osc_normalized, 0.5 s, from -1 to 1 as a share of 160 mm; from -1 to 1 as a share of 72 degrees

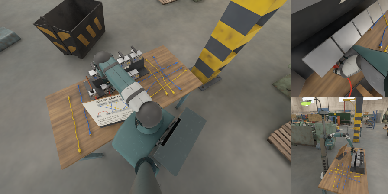R 586 -67 881, 4 60 -80, -27 -76 -59, 8, tips 14 34 124, 22 59 125, 4 56 126. Base. Head -51 63. Camera -21 124 1811, 28 -35 -89, -78 -62 0

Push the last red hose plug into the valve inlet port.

[0.000, 0.000, 0.000, 0.000, 0.000, 0.000, 0.43, -0.008, -0.179, 0.055, 0.007, 0.137, 0.031, -0.002, 0.124, 0.019, 0.000, 0.000, 0.000, 0.000, 0.000]
